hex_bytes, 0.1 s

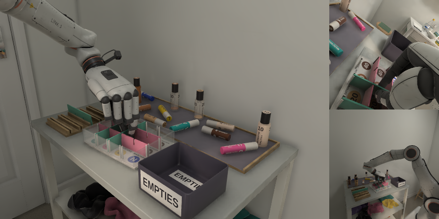R -106 351 698, 13 99 -8, 70 -15 -70, 0, tips 22 55 175, 23 80 178, 9 64 89, -14 61 80, -31 59 72. Base. Camera 1200, 0 38 92, 100 -1 0

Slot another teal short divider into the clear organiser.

7FF80B7A3800800800F8A80080080080080080080080282A8007EC82D8017F5820800800800
